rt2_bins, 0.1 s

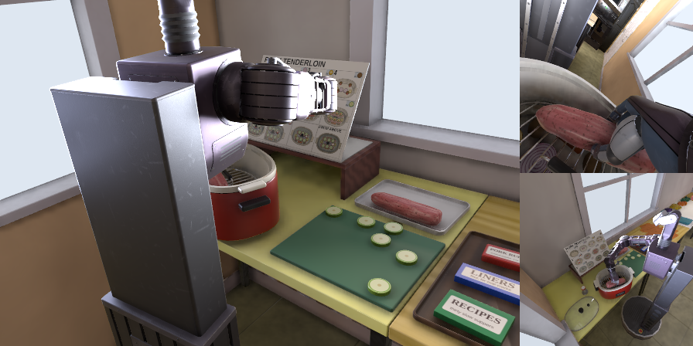R 275 184 167, 0 0 -100, -85 52 0, 20, tips 13 17 104, 12 62 105, 6 37 53, -8 36 47, -18 35 43. Base. Camera -515 -519 628, 75 50 -43, 52 -85 -8

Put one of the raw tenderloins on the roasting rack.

0 128 128 122 128 128 123 239 128 128 128 128 128 128 128 128 128 128 128 128 128 128 128 128 128 128
